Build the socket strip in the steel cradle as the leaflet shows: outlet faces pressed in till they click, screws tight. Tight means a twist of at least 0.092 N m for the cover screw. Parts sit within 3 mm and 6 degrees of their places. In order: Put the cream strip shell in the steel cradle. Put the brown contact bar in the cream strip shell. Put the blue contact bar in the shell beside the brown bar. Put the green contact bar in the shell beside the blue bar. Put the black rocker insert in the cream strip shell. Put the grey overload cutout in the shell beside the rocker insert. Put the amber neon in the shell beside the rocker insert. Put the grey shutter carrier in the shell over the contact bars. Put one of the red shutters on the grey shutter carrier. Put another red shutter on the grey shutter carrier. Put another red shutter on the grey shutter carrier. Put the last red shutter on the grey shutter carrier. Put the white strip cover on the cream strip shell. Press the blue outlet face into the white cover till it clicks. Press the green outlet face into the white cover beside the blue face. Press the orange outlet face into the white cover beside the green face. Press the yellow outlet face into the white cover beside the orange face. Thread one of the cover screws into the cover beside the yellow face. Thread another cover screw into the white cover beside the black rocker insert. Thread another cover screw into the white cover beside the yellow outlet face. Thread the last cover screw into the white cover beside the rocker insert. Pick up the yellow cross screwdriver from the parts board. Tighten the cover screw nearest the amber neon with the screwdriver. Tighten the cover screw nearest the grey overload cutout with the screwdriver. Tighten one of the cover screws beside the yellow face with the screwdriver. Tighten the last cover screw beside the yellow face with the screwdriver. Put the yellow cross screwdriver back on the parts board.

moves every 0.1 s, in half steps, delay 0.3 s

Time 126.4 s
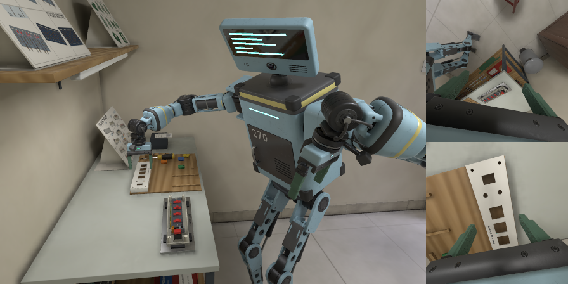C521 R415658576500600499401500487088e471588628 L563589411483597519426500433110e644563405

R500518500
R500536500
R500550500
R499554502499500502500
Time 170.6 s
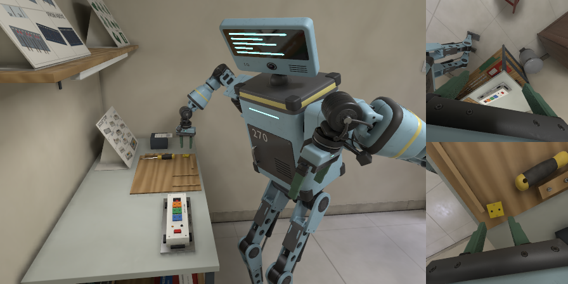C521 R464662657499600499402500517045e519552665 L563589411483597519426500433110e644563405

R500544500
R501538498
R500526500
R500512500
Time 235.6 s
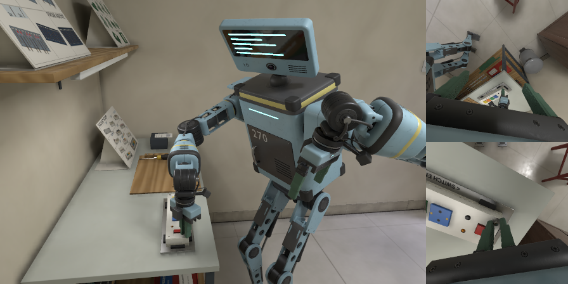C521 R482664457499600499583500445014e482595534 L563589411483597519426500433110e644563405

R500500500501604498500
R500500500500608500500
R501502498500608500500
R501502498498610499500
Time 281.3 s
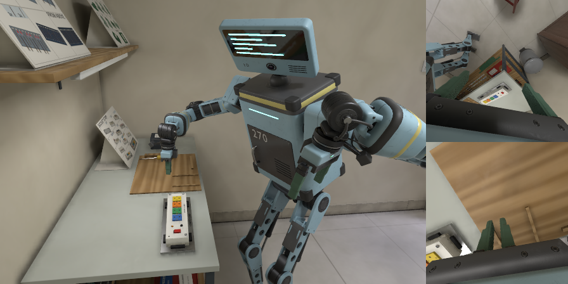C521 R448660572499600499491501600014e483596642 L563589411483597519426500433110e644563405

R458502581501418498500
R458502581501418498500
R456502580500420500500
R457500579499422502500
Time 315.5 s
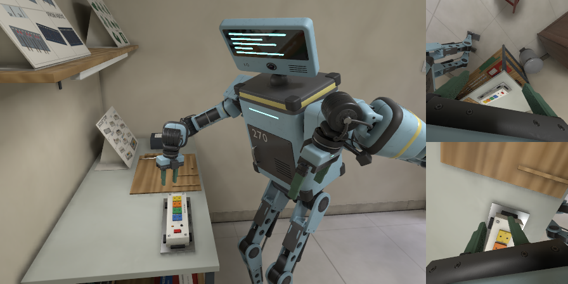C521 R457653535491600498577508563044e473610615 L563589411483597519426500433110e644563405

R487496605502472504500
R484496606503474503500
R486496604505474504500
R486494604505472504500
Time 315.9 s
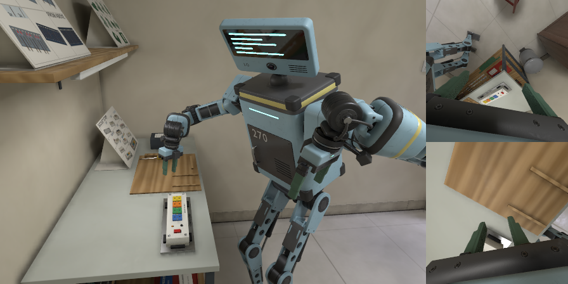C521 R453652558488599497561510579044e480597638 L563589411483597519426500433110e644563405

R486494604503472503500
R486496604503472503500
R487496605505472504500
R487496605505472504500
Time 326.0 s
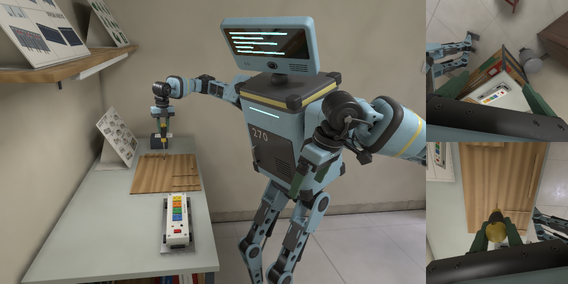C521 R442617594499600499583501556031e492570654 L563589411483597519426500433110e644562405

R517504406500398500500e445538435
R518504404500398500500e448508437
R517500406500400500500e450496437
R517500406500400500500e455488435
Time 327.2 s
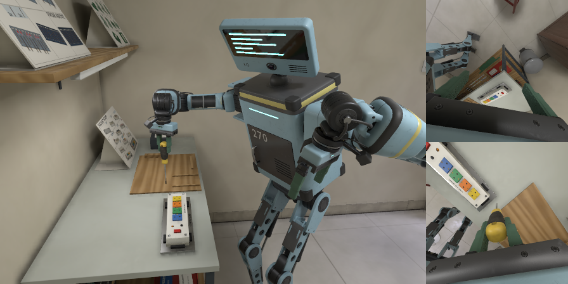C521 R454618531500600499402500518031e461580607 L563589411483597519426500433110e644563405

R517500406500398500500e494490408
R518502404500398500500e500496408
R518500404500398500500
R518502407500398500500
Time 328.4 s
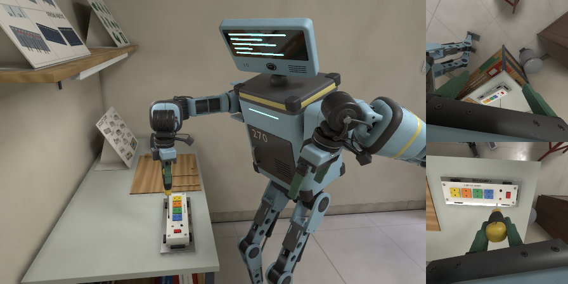C521 R466619468499600499555500417031e469573546 L563589411484597519426500433110e644563405

R502500481499476502500
hold
hold
hold
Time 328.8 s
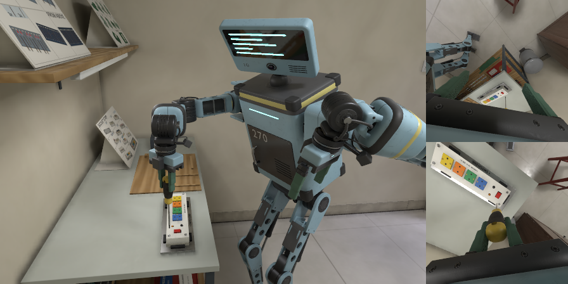C521 R468619458499600499582500442031e475572536 L563589411483597519426500433110e644563405

R500512490
R501522483
R503524487
R499518494500508500500
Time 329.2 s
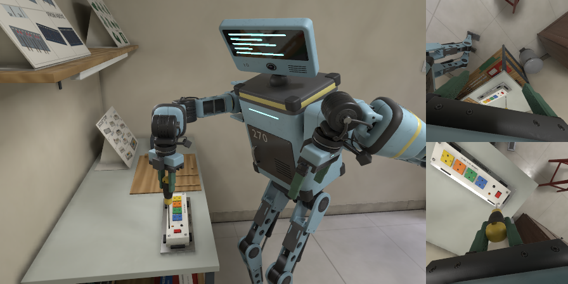C521 R467620458499600499582500442031e476572535 L563589411483597519426500433110e644563405

R498512499498544499500
R499506502500584500500
R502504501500600500500
R502506501501604498500
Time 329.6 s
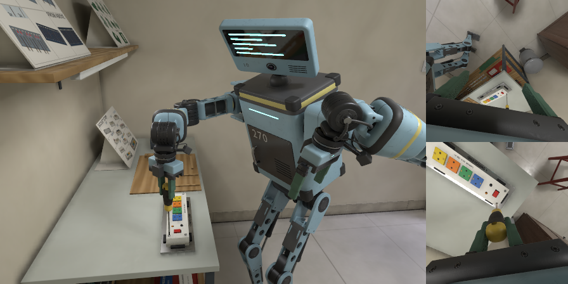C521 R467624456499600499572500431031e478574533 L563589411483597519426500433110e644563405

R499506502500604497500
R499504502500604497500
R502504501500604497500
R502504501500604500500
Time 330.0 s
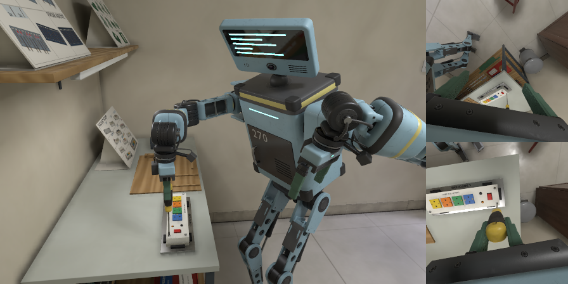C521 R467624456499600499502499400031e477575533 L563589411483597519426500433110e644563405

R502504501500604500500
R500504500500604497500
R500504500500604497500
R502504501500600500500
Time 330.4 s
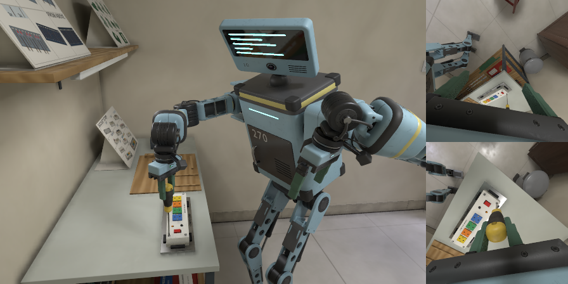C521 R467624456498600499430498429031e477575534 L563589411483597519426500433110e644563405

R502504501500578500500
R500504500498556499500
R500504500498546499500
R500504500500544500500e503510500
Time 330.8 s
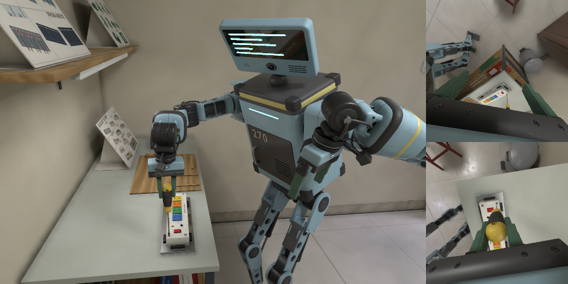C521 R467624456499600499400499492031e477576534 L563589411483597519426500433110e644563405

R500504500500544500500
R500504500500544500500
R500504500500544500500
R500504500500544500500
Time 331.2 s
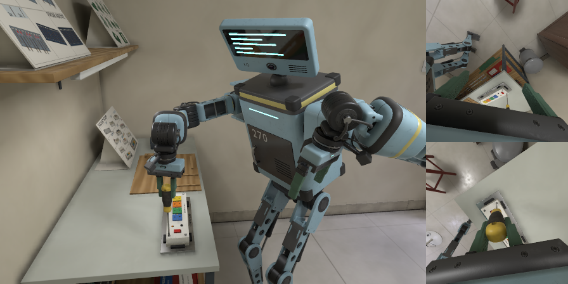C521 R468624456499600499404499527031e478577534 L563589411483597519426500433110e644563405

R500504500500542500500
R500502500500542500500
R500502500500544500500
R500502500500544500500
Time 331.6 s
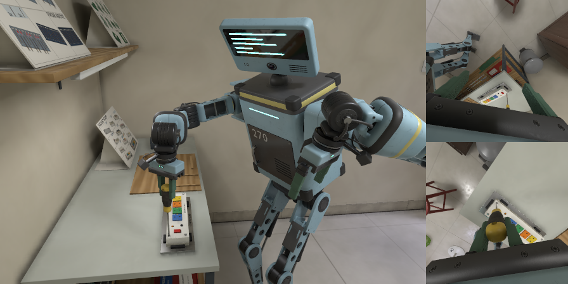C521 R468624456499600499418500557031e478578534 L563589411483597519426500433110e644563405

R500502500500544500500
R500502500500544500500
R500502500500544500500
R500502500500542500500
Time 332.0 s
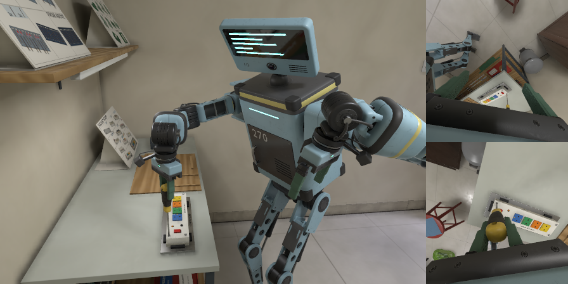C521 R468624456499600499442501582031e478578534 L563589411483597519426500433110e644563405

R500502500500542500500
R500502500500544500500
R500502500500544500500
R498502499500544500500
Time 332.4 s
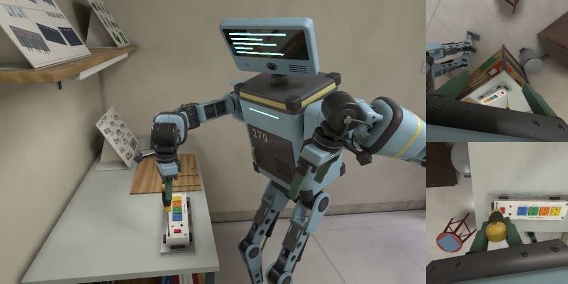C521 R468624456499600498472501596031e478579534 L563589411483597519426500433110e644563405

R498502499501544498500
R498502499500544500500
R500502500500544500500
R500500500500490500500
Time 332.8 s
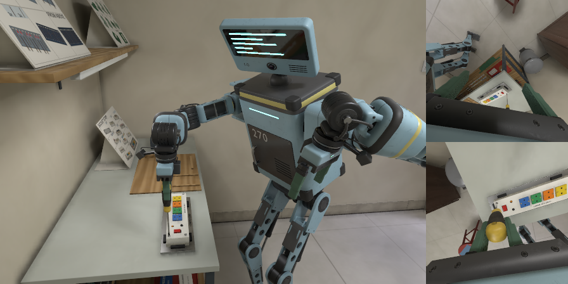C521 R468624456499600498506502600031e478579533 L563589411483597519426500433110e644563405

R500500500500472500500
hold
hold
hold
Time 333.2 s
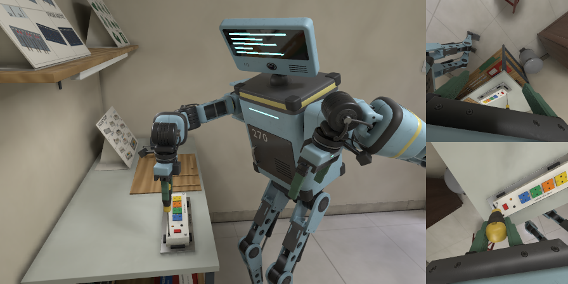C521 R468624456499600499510502599031e478579533 L563589411483597519426500433110e644563405

R498500499500520500500
R498502499500536500500
R500502500500526500500
hold
hold
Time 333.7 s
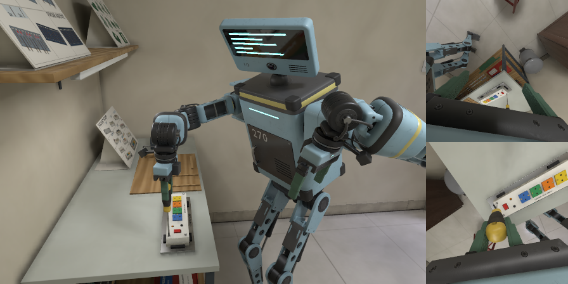C521 R468624456499600499524502597031e478579533 L563589411483597519426500433110e644563405

R500502500500494500500
R500498500500486500500
R500482500500486500500
R500464500500484500500
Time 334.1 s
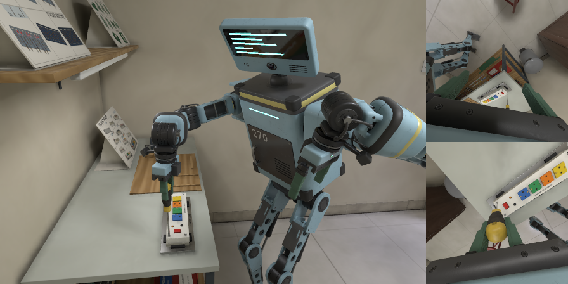C521 R468624456499600498525502597031e478579533 L563589411483597519426500433110e644563405

R504468501500454500500
R507484501500420500500
R507494501500404500500
R509498502500398500500
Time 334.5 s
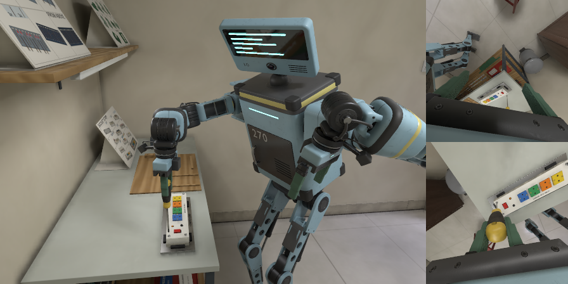C521 R468619456499600499504501600031e478576533 L563589411483597519426500433110e644563405

R510500500499396502500
R509500502499396502500
R509500502500396500500
R509500502500396500500
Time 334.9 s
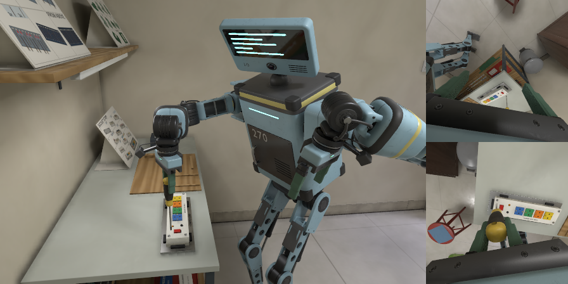C521 R470619456499600499434500575031e477575534 L563589411483597519426500433110e644563405

R509500502500396500500
R509500502500396500500
R509500502500396500500
R509500502500394500500
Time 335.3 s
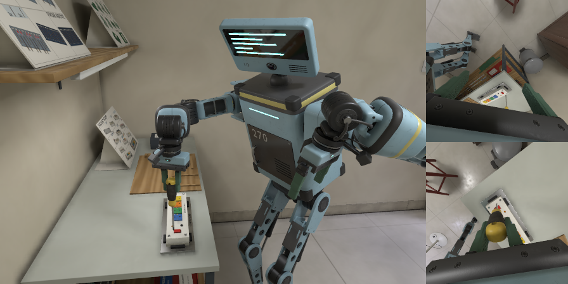C521 R472619457499600499400499504031e477574534 L563589411483597519426500433110e644563405

R509500502500394500500
R509500502500396500500
R509500502500396500500
R510500500500396500500
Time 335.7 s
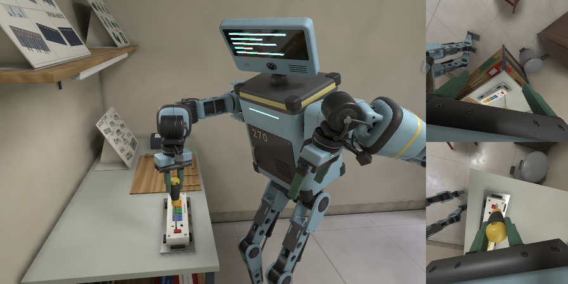C521 R474619457499600499428499430031e476573535 L563589411483597519426500433110e644563405

R510500500500396500500
R509500502500396500500
R509500502500396500500
R509500502498396499500
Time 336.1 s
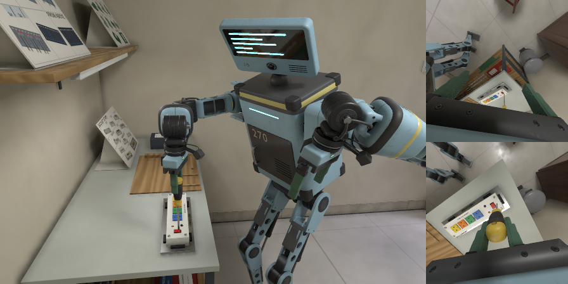C521 R476619458499600499500499400031e476572535 L563589411483597519426500433110e644563405

R509500502500400500500
R507500501500410500500
R507500501500430500500
R504500501500452500500
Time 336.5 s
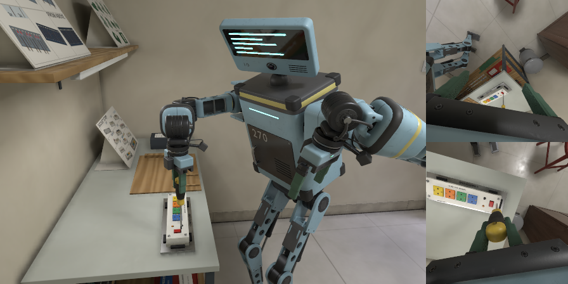C521 R478619458499600499571500429031e476572536 L563589411483597519426500433110e644563405

R502500501500476500500
hold
hold
R507506498
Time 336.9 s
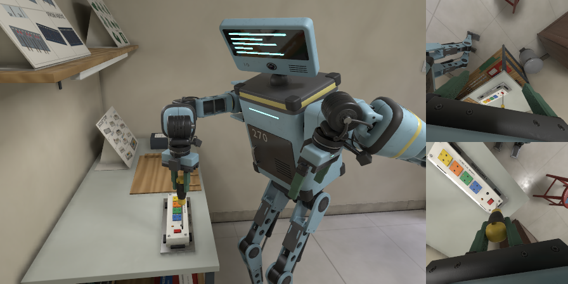C521 R479619458500600499592500461031e476572536 L563589411483597519426500433110e644563405

R514514496
R514516496
R508514499
R503514500
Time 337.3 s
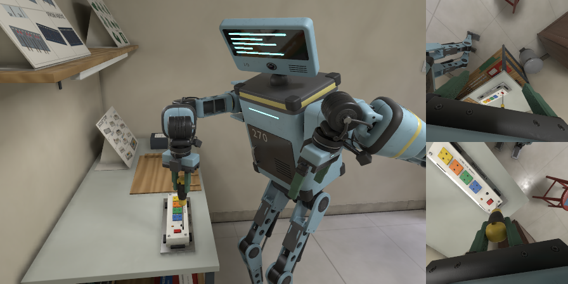C521 R480621458500600499592500461031e476573535 L563589411483597519426500433110e644563405

R500514500500506500500
R500510500500544500500e500514500
R500506500500584500500
R499504502500600500500
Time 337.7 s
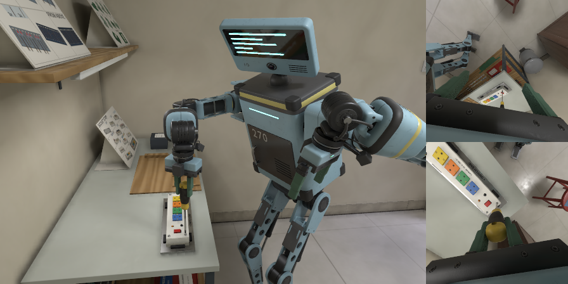C521 R482624457500600499591500460031e476574535 L563589411483597519426500433110e644563405

R499504502500604500500
R499504502500604500500
R499504502500600500500
R499504502500580500500
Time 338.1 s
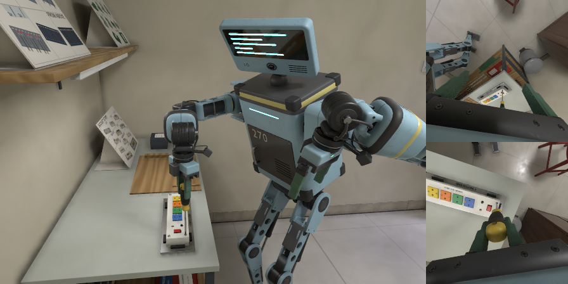C521 R482624458499600499543499410031e476576536 L563589411483597519426500433110e644563405

R499502502500556500500
R499502502500546500500
R499504502500544500500
R499504502500544500500
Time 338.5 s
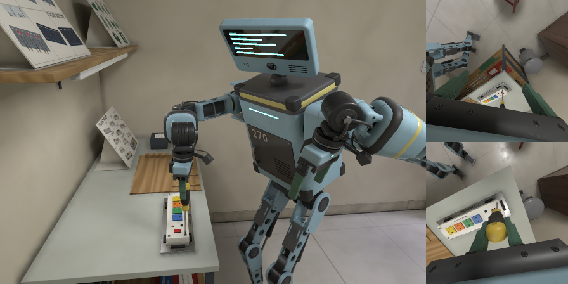C521 R481624458499600499484498401031e476577536 L563589411483597519426500433110e644563405

R500502500500544500500
R500502500503544500500
R500504500501544498500
R499502502500544500500
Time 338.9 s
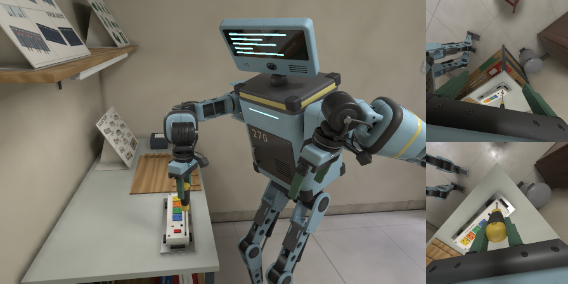C521 R481624458499600498451498413031e476577536 L563589411483597519426500433110e644563405

R499502502500544500500
R500502500500544500500
R500502500502544501500e504510498
R500502500502542501500
